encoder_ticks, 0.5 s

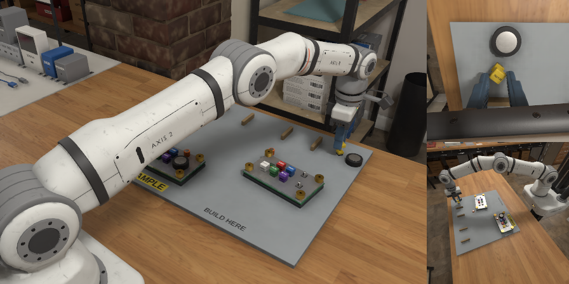R joints 11 71 38 0 71 70, 801 -149 903, 1 0 -100, -99 -15 -1, 24. Torso joints 539. Base. Camera -94 -450 1508, 64 52 -57, 63 -78 0
2178,2852,2476,2050,2858,2842,24,539,0,0,2048

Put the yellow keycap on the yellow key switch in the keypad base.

2178,2865,2470,2050,2849,2842,13,539,0,0,2048
